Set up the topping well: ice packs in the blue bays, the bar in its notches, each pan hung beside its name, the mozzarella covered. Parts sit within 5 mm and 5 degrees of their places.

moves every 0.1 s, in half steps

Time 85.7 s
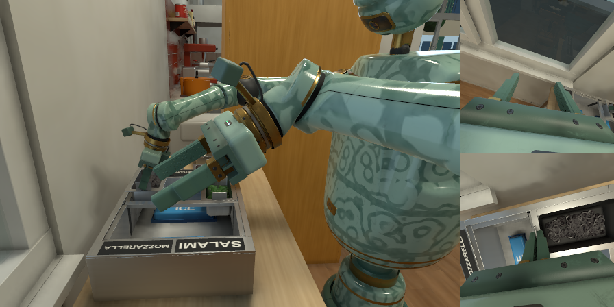C519 R438593436467594497493501600003e512529481 L477539332416550481477500597072e564513282

R502542499
R502532500e500514492
R501520502e499506496
R498512501e502506492
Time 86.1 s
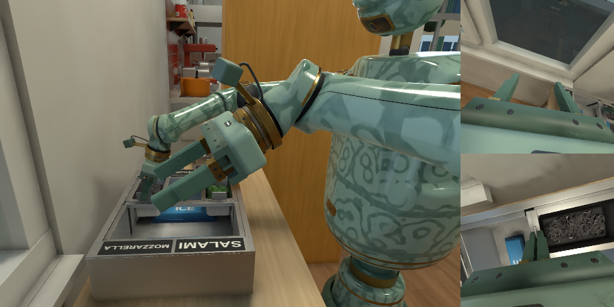C519 R437600436467594498493500600003e512533480 L477539332416550481478500597072e564513282

R496504501e501504488
R498500500e500502492
Re500500498
hold
hold
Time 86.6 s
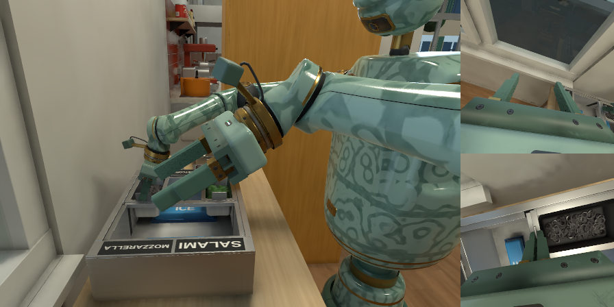C519 R437601436467594498493500600003e512533478 L477539332416550481478500597072e564513282

R500502500498500500512
hold
R502500500500500498500
hold
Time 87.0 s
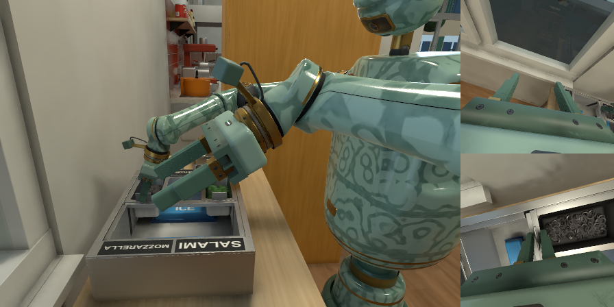C519 R436601436467594497494501600015e512534478 L477539332416550481478500597072e564513282

hold
hold
R500472502
R501444506
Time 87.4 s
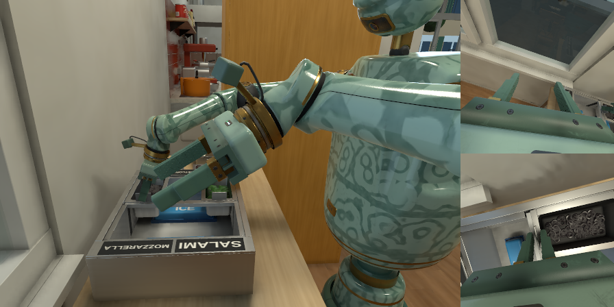C519 R436599436467594497494501600015e512532479 L477539332416550481477500597072e564513282

R509438531500500502500
R519448558
R523472584499498504500e515474594
R528498599499498504503e527484603
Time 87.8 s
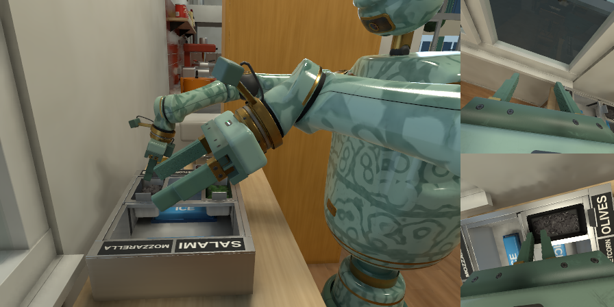C519 R440588447465594497493501600015e514525494 L477539332416550481478500597072e564513282

R530510606499500504500
R530510606501500504500
R530512606501498504500
R530510606499498504500
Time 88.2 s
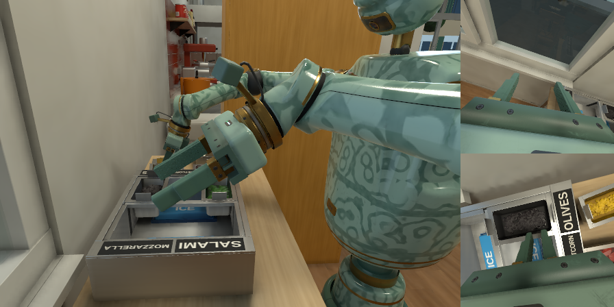C519 R446590467462592497492500600018e523525516 L477539332416550481478500597072e564513282

R531510604499500504500
R531510604499500504500
R531510604501498504500
R529510602501498504500e560500558
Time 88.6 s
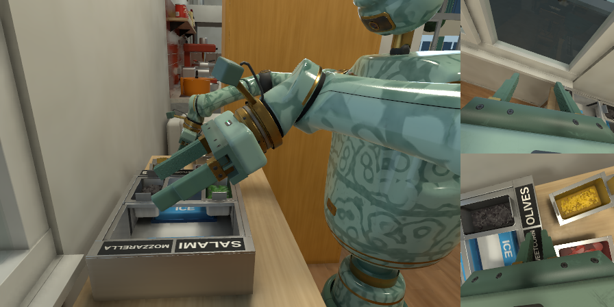C519 R453593493458591496491500600018e536527532 L477539332416550481478500597072e564513282

R529512603499500504500
R529512603499500504503
R529512603501500504500
R531514604501500504500
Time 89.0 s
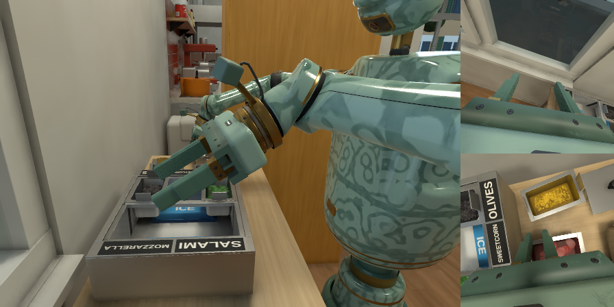C519 R459595516455589496491500600021e549528543 L477539332416550481478500597072e564513282

R531512602499498504500
R531512602499498504500
R529514603501500504500
R529514602501500504500
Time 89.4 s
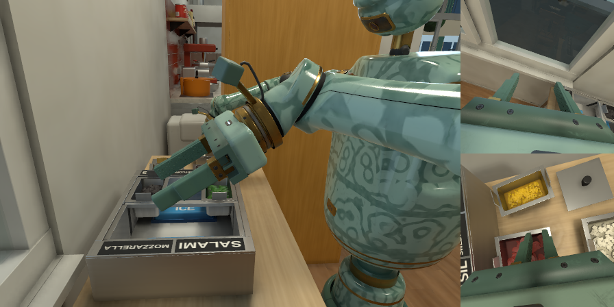C519 R465598536452588495490500599021e561529548 L477539332416550481478500597072e564513282

R528514597499500504500
R526512590499500504500
R524510580501500504500
R521508569501500504500
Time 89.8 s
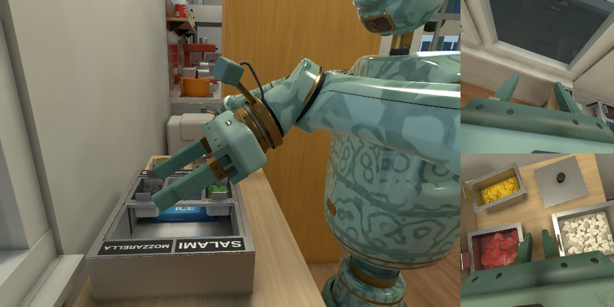C519 R472601559449586494490500599021e567530550 L477539332416550481478500597072e564513282

R516506555
R513506542500498502500
R509504531
R508502520
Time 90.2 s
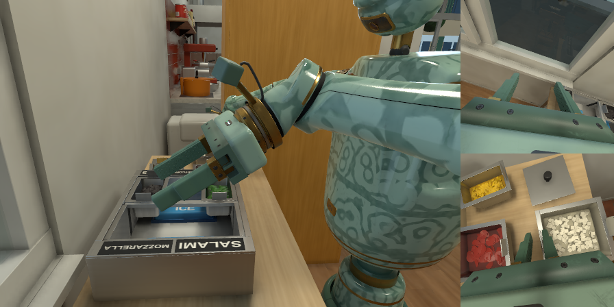C519 R475603569447585494489500599021e568531551 L477539332416550481478500597072e564513282

hold
R501500502
hold
hold
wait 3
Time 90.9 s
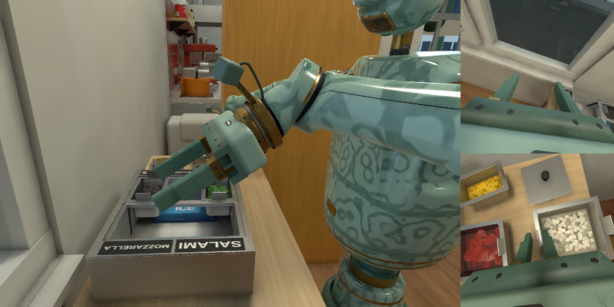C519 R475603570447585494489500599021e568531551 L477539332416550481478500597072e564513282

R500500498
hold
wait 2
R500518498502502500500
R501536496502504500500e491504496
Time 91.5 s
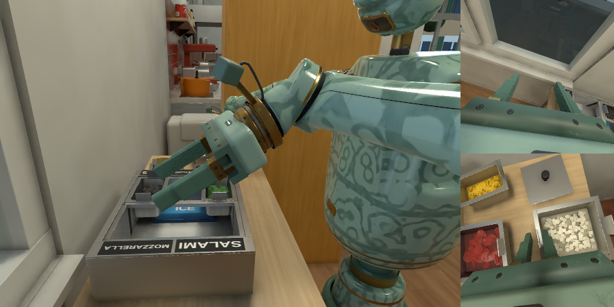C519 R475605570447585495489500599021e567532550 L477539332416550481478500597072e564513282

R501542496e485506494
R502538499
R502532499
R502522500
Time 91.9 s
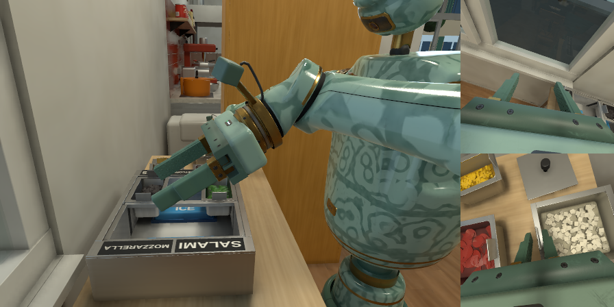C519 R475613569447585495490499600021e564534549 L477539332416550481477500597072e564513282

R502510500500502500500
hold
hold
R500500500500500500479
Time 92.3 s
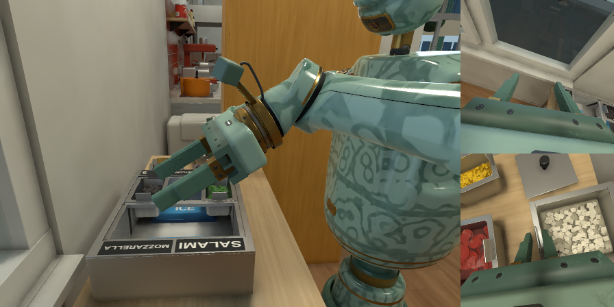C519 R475615569447585496491500600021e564535549 L477539332416550481477500597072e564513282

hold
hold
hold
hold
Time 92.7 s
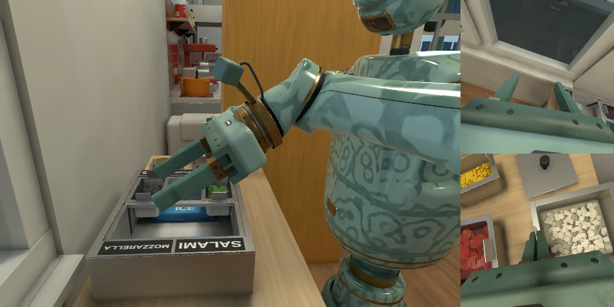C519 R475615569447585495491500600003e564535549 L477539332416550481478500597072e564513282

hold
R500472492
R496444481
R489420460
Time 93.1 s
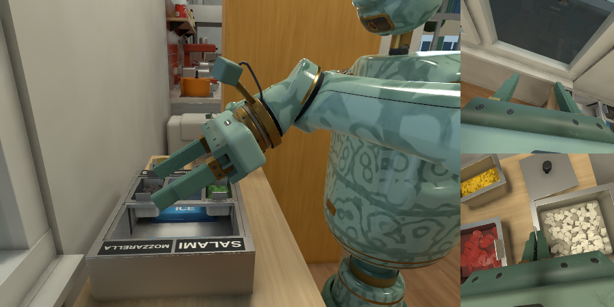C519 R475608566448586495492501600003e566532550 L476539332416550480477500597072e564513283

R488412438
R487410425
R486416421501498504500
R483426414
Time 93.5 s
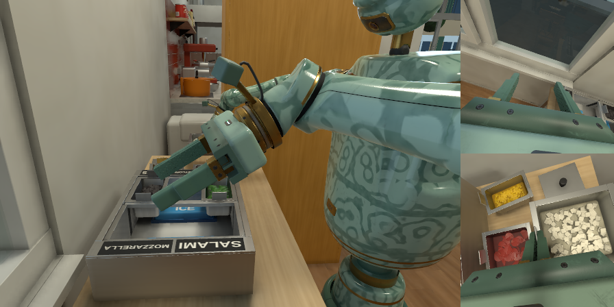C519 R472591549448585495492501600003e571527552 L477539332416550480477500597072e564513282

R483436408
R480448401
R481458397
R482466393
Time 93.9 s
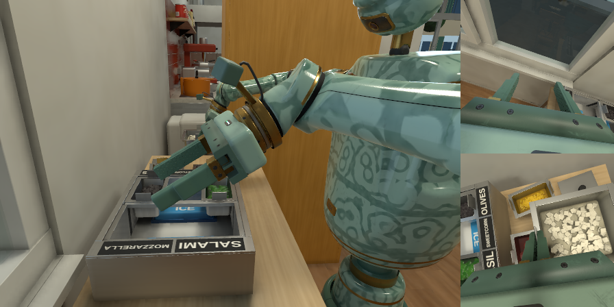C519 R469582528448585495492501600003e567526551 L477539332416550480477500597072e564513283

R482470393e456488485
R482472393501500504500
R482472395
R484474393
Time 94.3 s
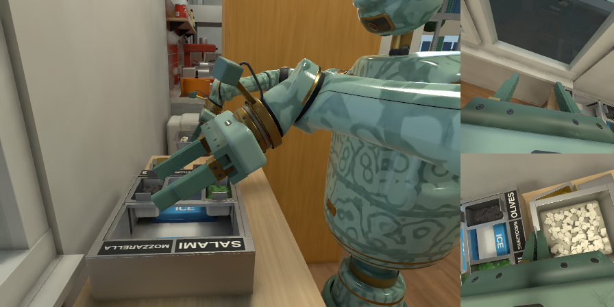C519 R464577504448585495493501600003e555524546 L477539332416550480477500597072e564513283

R484474393
R484476393
R484476393e433480451
R486478394
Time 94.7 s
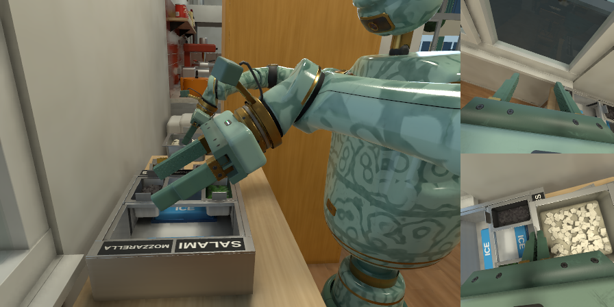C519 R461573484448585495493501600003e541521537 L477539332416550480477500597072e564513283

R486482396
R484488393503498503500
R485492392
R486494394
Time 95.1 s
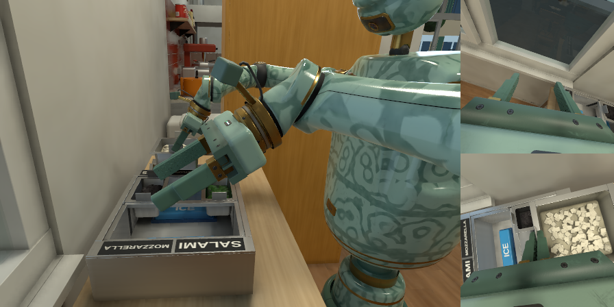C519 R457571457447585495492501600003e526519522 L476539332416550480477500597072e564513283

R486494394
R486496394504500501500e454488409
R486496394e460490402
R486496394e466496399
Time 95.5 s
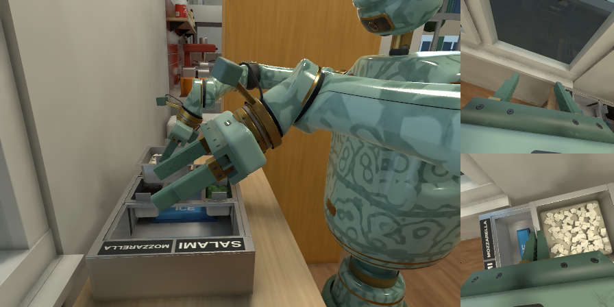C519 R453571433448585496493500600003e516518501 L476539332416550480477500597072e564513282

R486498394e474498395
R486502394e481502391
R486500396
R487500400
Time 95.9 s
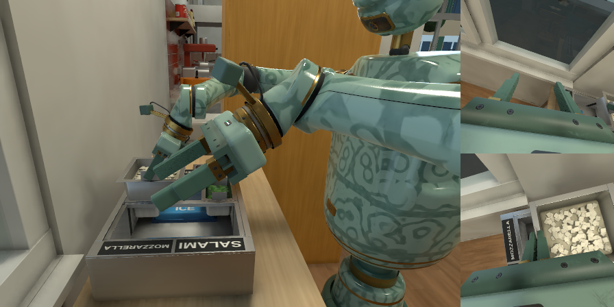C519 R449573410448585496492500600003e511519478 L476539332416550480477500597072e564513283

R489500409503502503500
R490508422
R492516438
R496524464
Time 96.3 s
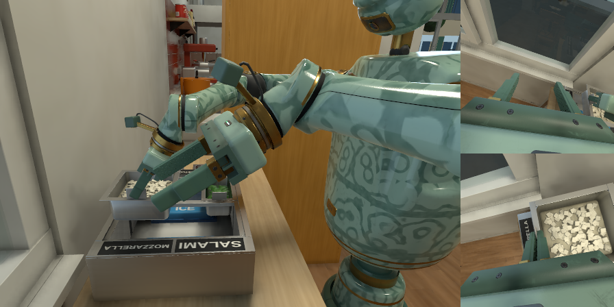C519 R446576393447585496493500600003e514524457 L477539331416550480477500597072e564513283

R498530483
R499526498
R501518502
hold
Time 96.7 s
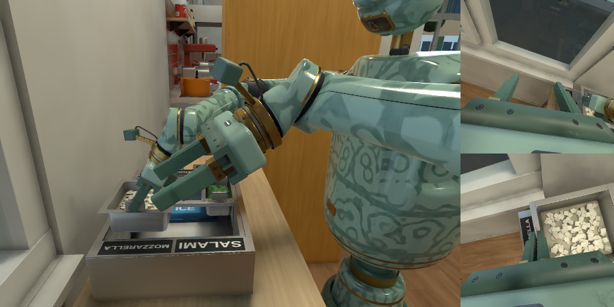C519 R446582391447585496493500600003e515528453 L476539332416550481477500597072e564513283

hold
hold
hold
R501496502
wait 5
R503494503
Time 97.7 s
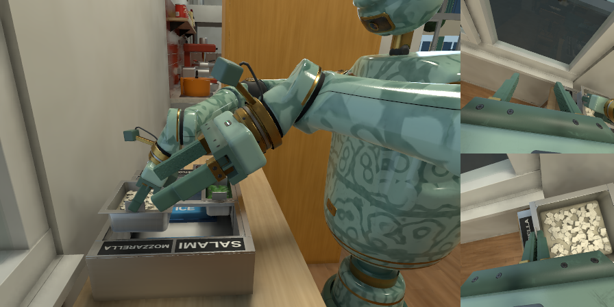C519 R446582392447585496493500600003e515528453 L477539331416550481477500597072e564513282

hold
hold
hold
R507514504504500499500
R511532505
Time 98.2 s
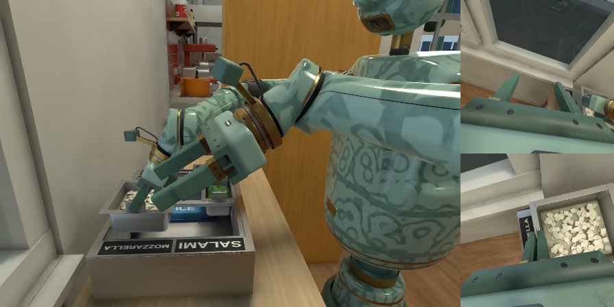C519 R446582392447585496493500600003e515528454 L477539332416550481477500597072e564513282

R507542504504498499500
R503544503
R504546501e509522490
R504542501e509518488
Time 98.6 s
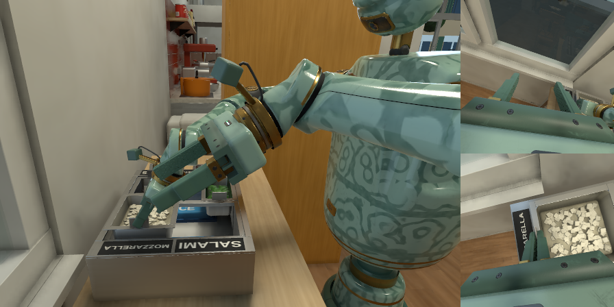C519 R447595392448585496492500600003e515534453 L476539332416550481477500597072e564513282

R504530501e509516490
R504520501e506512491
R500510500e506506491
R498504501e506502491
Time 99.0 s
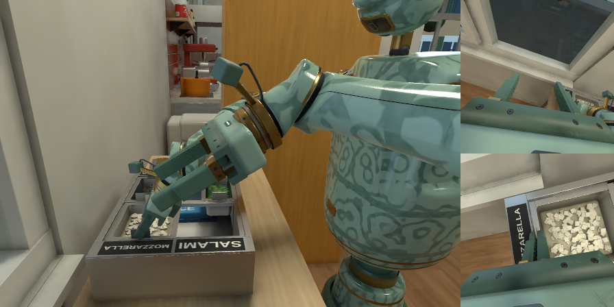C519 R447600392448585496492500600003e516538451 L477539332416550481477500597072e564513282

R500498502e505500497
hold
hold
hold
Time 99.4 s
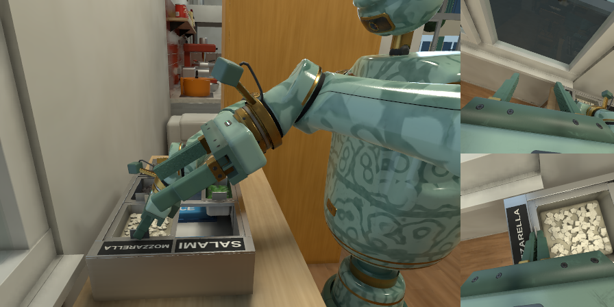C519 R446601392448585497492499600003e517538451 L477539332416550481477500597072e564513282

R500500500498500500512
hold
hold
hold
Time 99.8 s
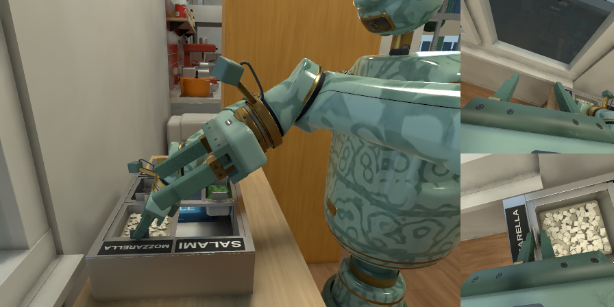C519 R446601393448585496493500600014e517538451 L477539332416550481478500597072e564513283

hold
R501500496500500500500
hold
hold
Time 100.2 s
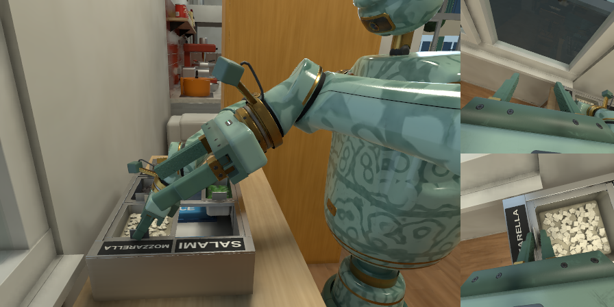C519 R446601393448585497493499600014e517538451 L477539332416550481477500597072e564513283

R501472496
R504444501
R513442532500500498500e479456553
R522452563499500494500e476456585
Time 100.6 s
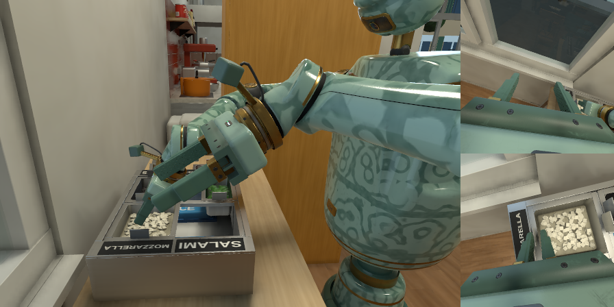C519 R448590397449586497492499600015e514532456 L477539331416550481478500597072e565513282

R528474589500502490500e481468605
R533496602501502488500e489482608
R537506605501500488500e498488611
R539506606501500488500e507490609
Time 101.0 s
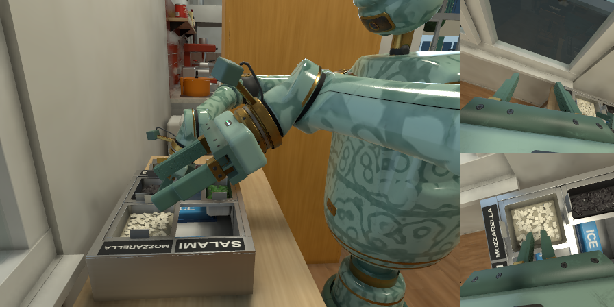C519 R454589416454589497493500600015e512527480 L477539331416550481478500597072e564513282

R538506608503500488500e513490600
R536508607503500488500
R536508607501500488500
R538506608501502488500
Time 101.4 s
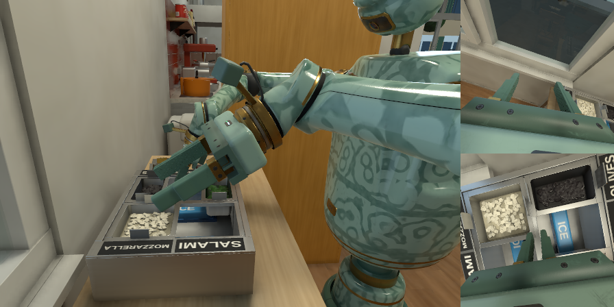C519 R463590442462592497492500600015e516525503 L477539332416550481478500597072e564513282

R539506606503502488500
R539506606503500488500
R538506608501500488500
R538506608501500488500
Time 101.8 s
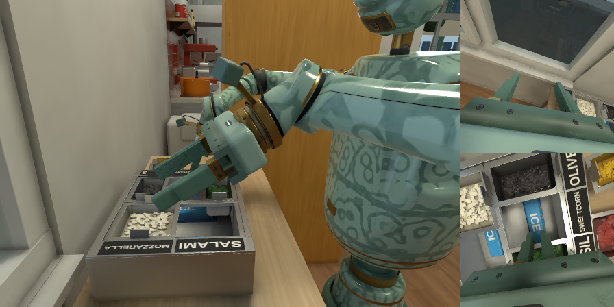C519 R470591462468595498493500600015e526525522 L477539332416550481478500597072e564513282

R538506608503500488500
R537506605503502488500
R536508601501502488500
R535512595501500488500
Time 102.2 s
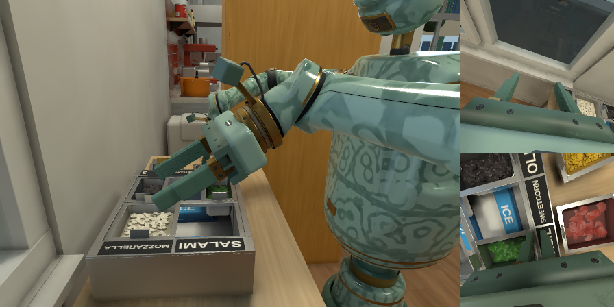C519 R479593487476597498493500600015e540525536 L477539332416550481478500597072e564513282

R530516583502500490500
R525518570502500492500
R520516554501500494500
R515516541501500496500
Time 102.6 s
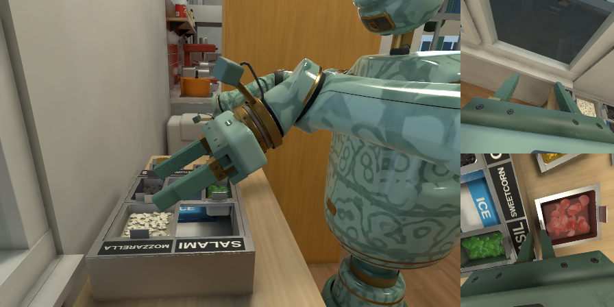C519 R484596500481598499492500600015e550527543 L477539332416550481478500597072e564513282

R509516525
R504516511
hold
R502502500
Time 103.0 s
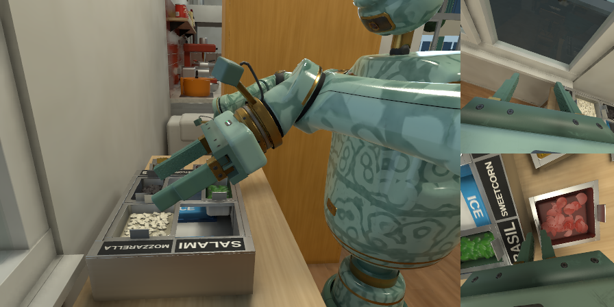C519 R485599503482598499493500600015e551528544 L477539332416550481477500597072e564513282

hold
hold
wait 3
R499500498
hold
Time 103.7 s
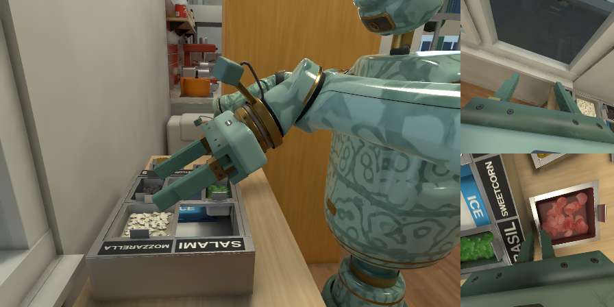C519 R484599503482598499493500600015e551528544 L477539332416550481477500597072e564513282

hold
hold
R500524500500500498500e493500496
R498550500
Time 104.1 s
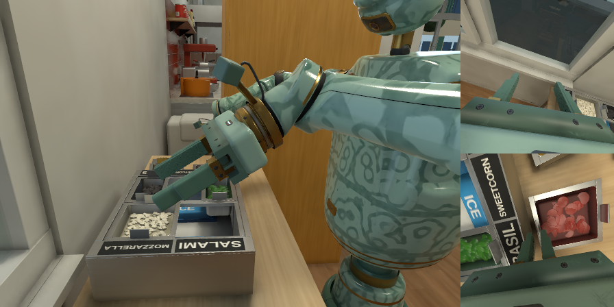C519 R484603503483598499493500600015e550528543 L477539332416550481477500597072e564513282

R496560499
R498558500
R500546498
R502530499
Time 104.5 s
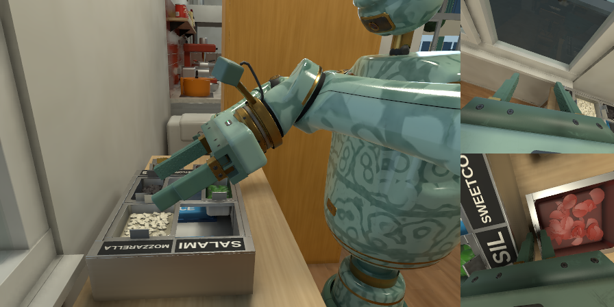C519 R484614503483599499493500600015e547532541 L477539332416550481477500597072e564513282

R502514500
hold
R500498500
R500498498500500500485
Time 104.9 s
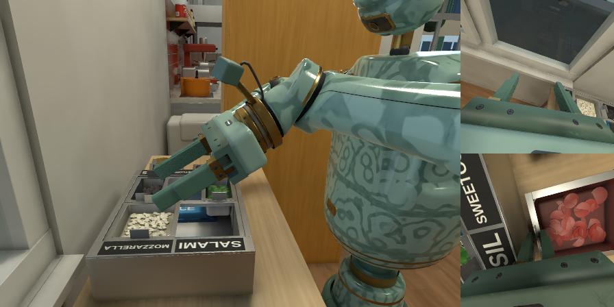C519 R484616503483599499493500600015e547533541 L477539332416550481477500597072e564513282

hold
hold
hold
R500500500500500500500
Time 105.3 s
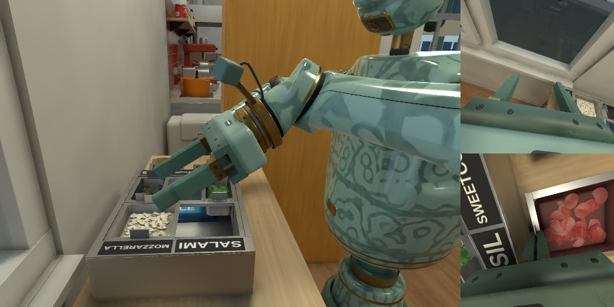C519 R484616503483599499493500600003e547533541 L477539332416550481477500597072e564513282

hold
hold
R500472500
R500440500
